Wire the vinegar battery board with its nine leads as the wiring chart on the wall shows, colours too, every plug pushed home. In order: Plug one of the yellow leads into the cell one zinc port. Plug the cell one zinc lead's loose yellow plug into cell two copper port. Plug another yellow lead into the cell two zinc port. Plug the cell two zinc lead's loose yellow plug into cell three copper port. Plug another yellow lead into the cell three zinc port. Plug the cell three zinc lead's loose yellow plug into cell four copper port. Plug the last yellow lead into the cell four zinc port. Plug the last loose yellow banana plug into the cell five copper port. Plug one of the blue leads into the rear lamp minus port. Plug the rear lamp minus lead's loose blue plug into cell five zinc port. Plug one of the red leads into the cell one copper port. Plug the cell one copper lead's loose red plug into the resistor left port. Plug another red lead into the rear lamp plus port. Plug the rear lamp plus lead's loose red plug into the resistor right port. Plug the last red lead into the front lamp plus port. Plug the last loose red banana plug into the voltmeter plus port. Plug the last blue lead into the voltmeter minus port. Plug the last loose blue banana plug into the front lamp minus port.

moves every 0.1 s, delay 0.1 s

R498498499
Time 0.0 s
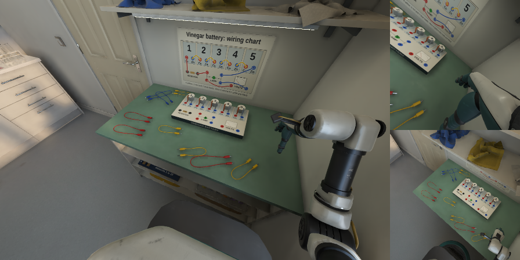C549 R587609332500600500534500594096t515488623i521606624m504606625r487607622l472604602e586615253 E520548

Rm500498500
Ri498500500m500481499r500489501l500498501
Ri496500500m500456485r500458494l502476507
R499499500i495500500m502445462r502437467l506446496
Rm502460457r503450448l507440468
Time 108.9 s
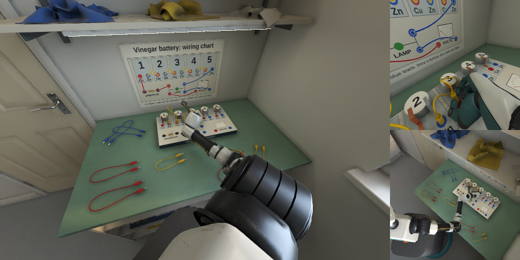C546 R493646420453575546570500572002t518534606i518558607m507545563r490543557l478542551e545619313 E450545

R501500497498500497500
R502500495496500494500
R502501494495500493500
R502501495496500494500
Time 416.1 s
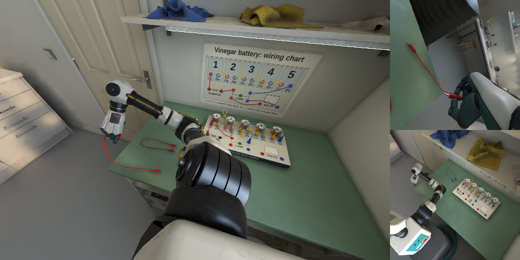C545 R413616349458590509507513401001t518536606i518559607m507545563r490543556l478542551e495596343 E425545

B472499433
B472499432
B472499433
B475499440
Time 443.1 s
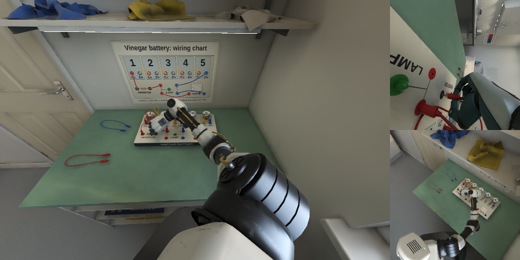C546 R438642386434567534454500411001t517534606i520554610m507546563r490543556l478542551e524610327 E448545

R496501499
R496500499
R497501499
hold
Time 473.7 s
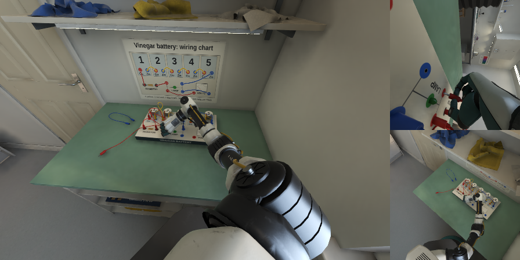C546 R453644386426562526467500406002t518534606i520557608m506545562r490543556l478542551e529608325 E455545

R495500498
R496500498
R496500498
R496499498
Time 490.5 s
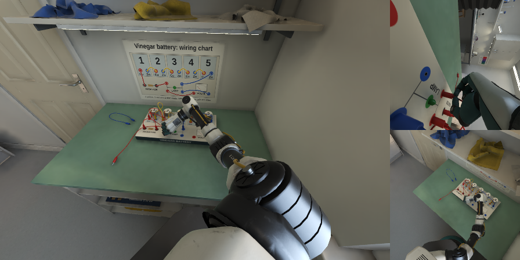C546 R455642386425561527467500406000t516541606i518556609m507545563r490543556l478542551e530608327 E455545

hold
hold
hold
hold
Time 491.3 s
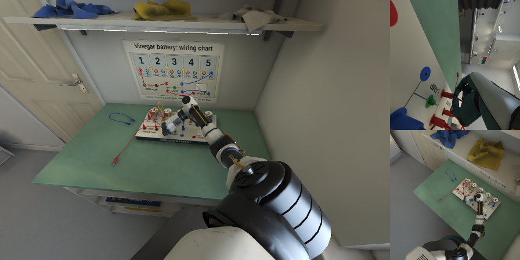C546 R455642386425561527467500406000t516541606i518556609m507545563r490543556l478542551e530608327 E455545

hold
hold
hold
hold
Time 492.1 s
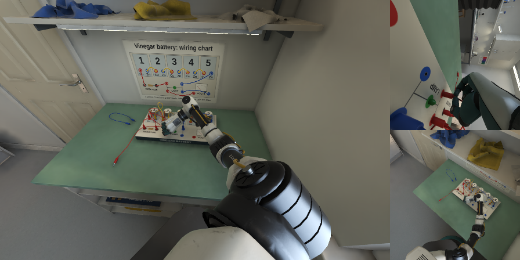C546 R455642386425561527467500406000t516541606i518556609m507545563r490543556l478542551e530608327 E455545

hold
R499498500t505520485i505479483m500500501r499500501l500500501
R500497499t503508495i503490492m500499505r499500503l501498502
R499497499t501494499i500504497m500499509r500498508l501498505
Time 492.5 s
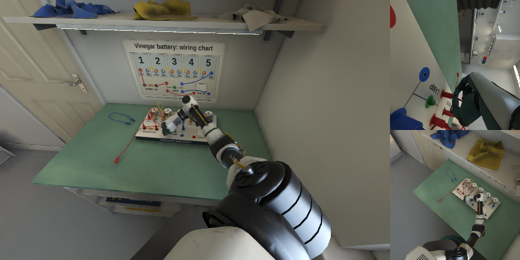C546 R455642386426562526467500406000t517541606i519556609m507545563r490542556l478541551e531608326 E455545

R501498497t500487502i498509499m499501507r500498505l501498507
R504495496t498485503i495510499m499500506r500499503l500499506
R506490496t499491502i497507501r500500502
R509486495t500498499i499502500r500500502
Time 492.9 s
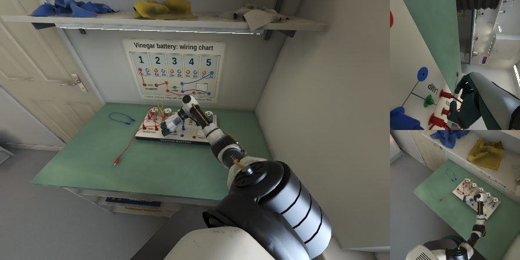C546 R456641385426562526466500406012t517528608i518566608m506544573r490541563l479539558e533608325 E455545

R511483495i500499500m500500501r500500502
R511482494r500500502
R510484495
R506490496
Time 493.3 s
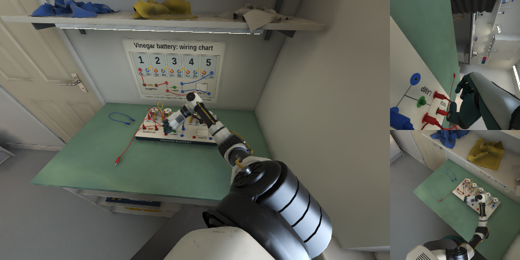C546 R460634383426562527466500406012t517528606i517566608m506544574r490541565l478539559e539607325 E455545

hold
hold
hold
R495493497499502500500i500501500
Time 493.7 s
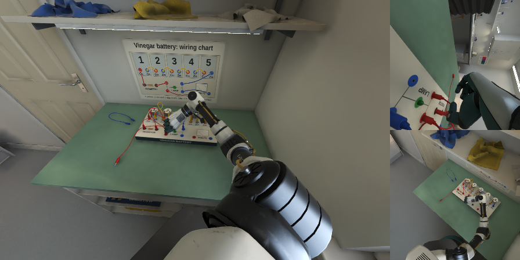C546 R462633383426562526466500406012t517528606i517566608m506544574r490541566l478539559e542607326 E455545

R490487494497503498500
R480479488492506496500t500499500
R470475484488510493500
R461476480484515490500
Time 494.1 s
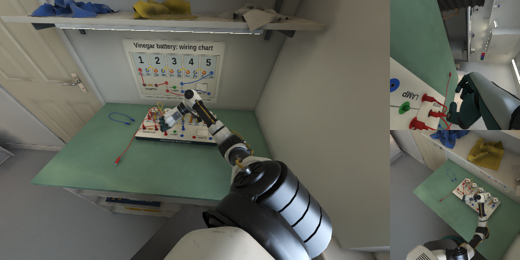C546 R456627380430567526460494409013t517527606i517567608m506544574r490541566l478539559e540607326 E455545

R456482479481518488500
R454487478477520487500
R453492478475521486500
R454495478475522486500
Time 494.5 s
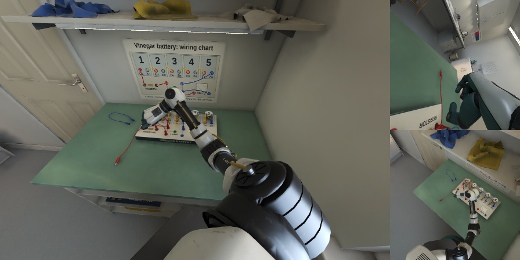C546 R438622372450585519436479426014t517527606i517567608m506544574r490541566l478539559e522611323 E455545

R455497479475523485500
R457498480475523485500
R456499480474523485500
R457505480475523485500
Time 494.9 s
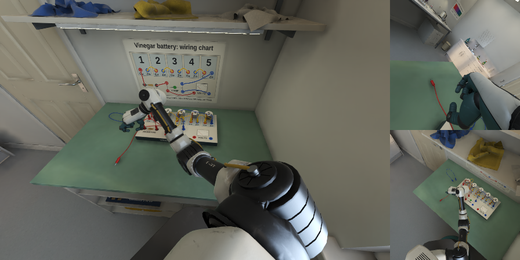C546 R420622363473596497412474461014t517527606i517567608m506544574r490541566l478539559e499610316 E455545

R458512481475522485500
R460526482475522485500
R465538485477522486500
R473544488481518489500
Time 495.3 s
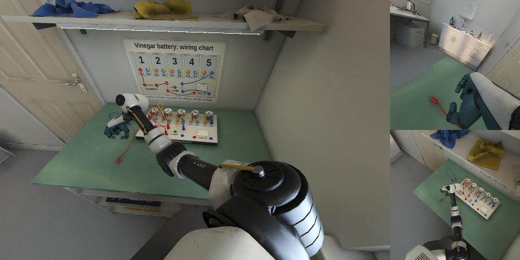C546 R404630354489594467401488499014t517527606i517567608m506544574r490541566l478539559e483602312 E455545

R482542492486513492500
R491533495492508495500
R497522498
R500510499
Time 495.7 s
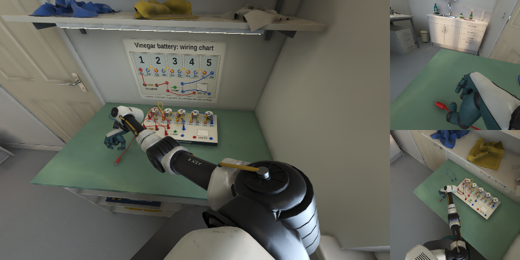C546 R397646351493587452401501516014t517527606i517567608m506544574r490541566l478539559e476594311 E455545

R500502499501501501500
hold
hold
R501499496
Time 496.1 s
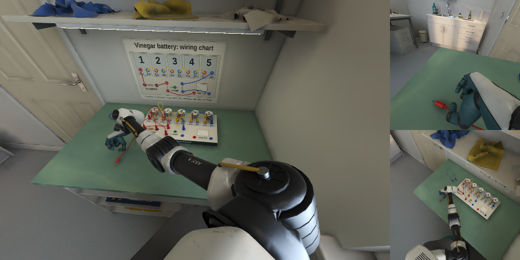C546 R397648351492587452401500517014t517527606i517567608m506544574r490541566l478539559e476594312 E455545

R502501492500501500500
R503504485500503500500
R503506480500505500500
R503512479500505500500
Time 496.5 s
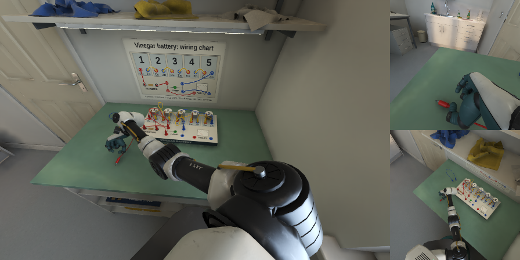C546 R398649347490587452402500520014t517527606i517567608m506544574r490541566l478539559e478600308 E455545

R503516483
R502517490
R500515495
R500511498
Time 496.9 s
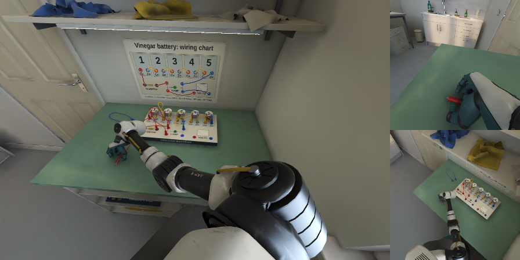C546 R398656342489587453403500523014t517527606i517567608m506544574r490541566l478539559e480609301 E455545

R500507499
R500504499
R500503499
hold
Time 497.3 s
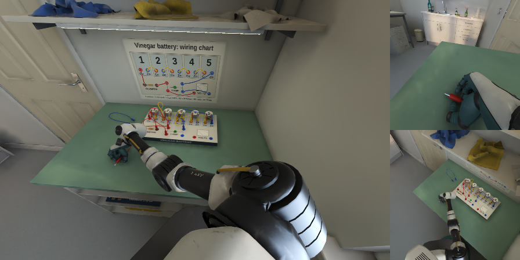C546 R398660342489587453403500523014t517527606i517567608m506544574r490541566l478539559e480608302 E455545

hold
hold
hold
Rt499501500
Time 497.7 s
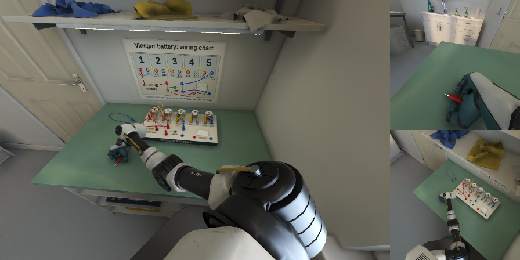C546 R398660342489587453403500523014t518527606i518567608m506544574r490541566l478539559e480608302 E455545

Rt499505500i500495500
R502501499
R504501500t500504500i500495500
Ri501495500
Rt500501500i501495500
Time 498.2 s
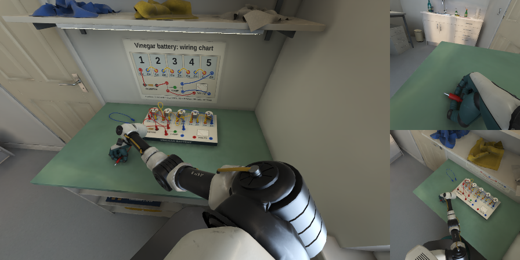C546 R399660342488587453403500523006t518532606i518562608m506544574r490541566l478539559e480608302 E455545

Rt499501500i500495500
R501500498t499503500i500495500
Rt500499500i499500500
Rt500503498i501497498m500500499r500500499
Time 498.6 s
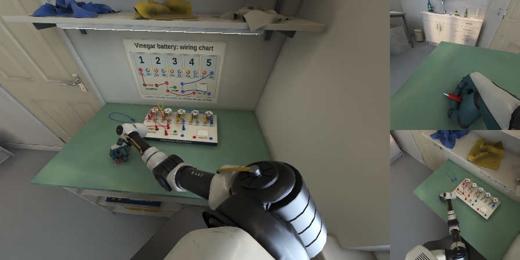C546 R399660342488587453403500523003t518533606i518558608m506544574r490541566l478539559e481608302 E455545

Rt501507496i502493495m500500497r500500497l501501498
R501499498t501512494i502489493
R501496498i502489494m500500497r500500497l501501497
R501491498500500501500t500506498i501494498m500500497r500500497
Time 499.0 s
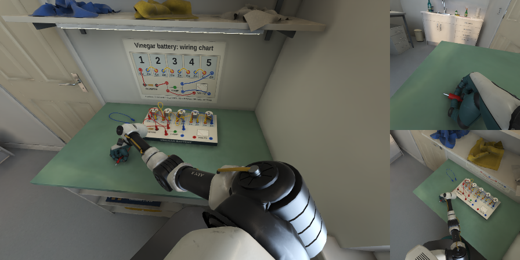C546 R399660342489587453403500523001t518535605i519557606m506544571r490541563l479540557e481609302 E455545

R501484499500499503500t500504499i500495498m500500497l500500498
R507471501501494509500m500500497r500500497l500500498
R513458502504489515500t501504498m500500497l500500498
R518454503510484521500t501505497i501494497m500500497r500501497l500501498
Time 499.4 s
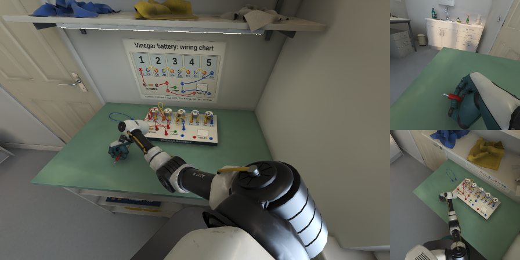C546 R401652343484587453402491518001t517534606i519557607m506544567r490541560l479540554e483611302 E455545

R521456503515481524500t501507496i501493496m500500497l500501498
R524461503518481524500t501508495i502492495r500501498l500501498
R527465504521481524500t501509495i502490494m500501498r500501498
R533473504523481522500t501511494i502489493l500501499
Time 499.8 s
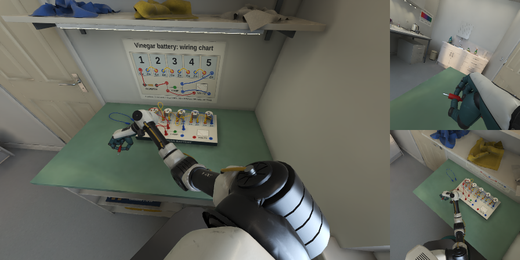C546 R409635345465588467410459487001t518535605i519557607m506544564r490542557l478541552e494616305 E455545

R539479504525481520500t502512494i503488493r499501499
R544486505527482517500
R549492506528482515500t502514493i503486492
R553497506529482513500r500501500
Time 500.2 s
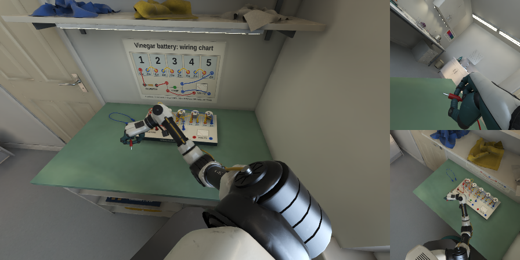C546 R425627348447584488431450447001t518535605i519557607m506545563r490542556l478542551e512620310 E455545

R555499506529482512500
R556501506528482509500
R556502507527483507500
R555504509523484504500
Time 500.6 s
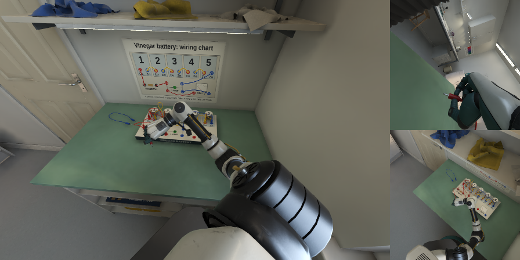C546 R448627352435576507456470415001t518535606i519557607m506545563r490543556l478542551e537618316 E455545

R555505510519486502500
R553508513514490501500
R551511517510494500500t502513494i503487493
R548513523507499500500t501508496i502491496m500500499r500500499l500500499
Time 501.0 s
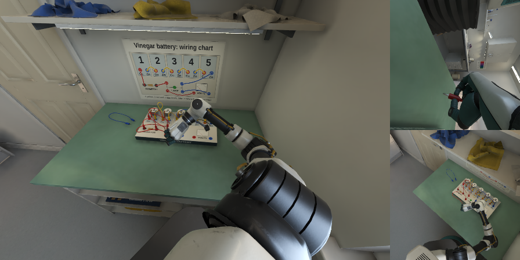C546 R470630357431571514473492404001t518535606i519556607m506545563r490543556l478542551e562605320 E455545

R545513527505502501500t501506497i501493497
R542513531503504501500
R540513532503505501500t501507497i501493496l501500500
R533512527503504501500
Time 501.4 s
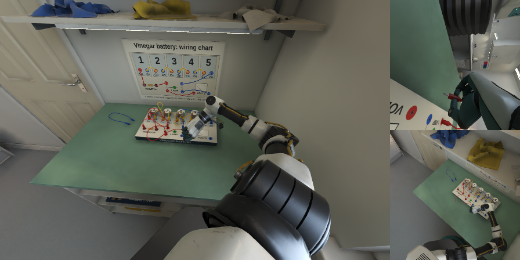C546 R489636370430569521470498405001t518534606i518556608m506545562r490543555l478542550e574591322 E455545

R526511520502503501500m500500501
R517508513
R511505508
R506502505501500500500
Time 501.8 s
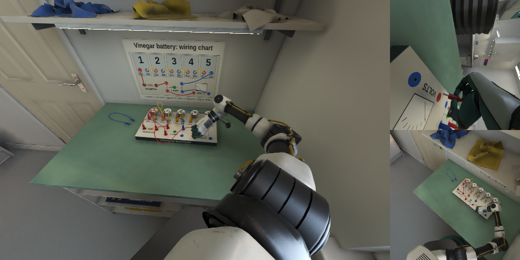C546 R499641378430567525466499406001t518534606i519556608m506545563r490543555l478542550e575588322 E455545

R503501502
R501500501
hold
hold
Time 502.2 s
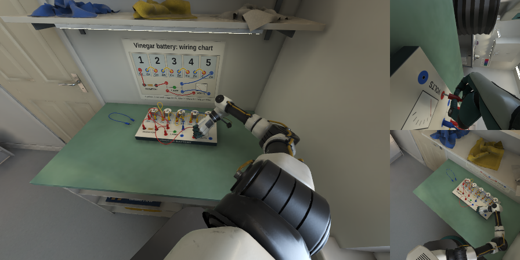C546 R500642380430567525466500406001t518534606i519556608m506545563r490543555l478542550e575589323 E455545

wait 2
R497498500
R495498501
R494499500
R494501498
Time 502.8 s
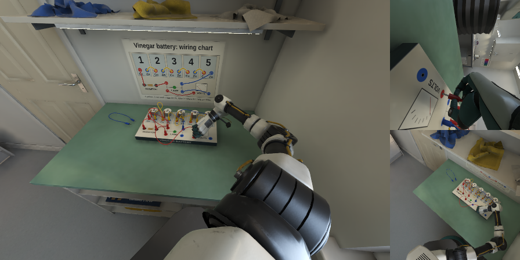C546 R499642380430567525466500406001t518534606i519556608m506545563r490543555l478542550e573590323 E455545

R494501498
R494501498
R495501498
R495501498
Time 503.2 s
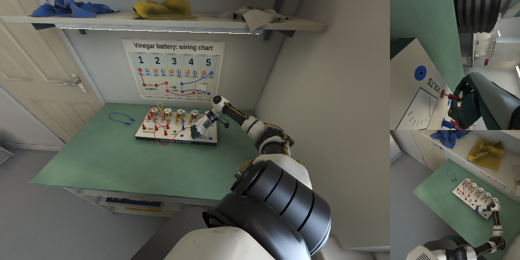C546 R497643380430567525466500406001t518534606i519556608m506545563r490543555l478542550e572593323 E455545

R495501499
R495500499
R495500498
R495500498
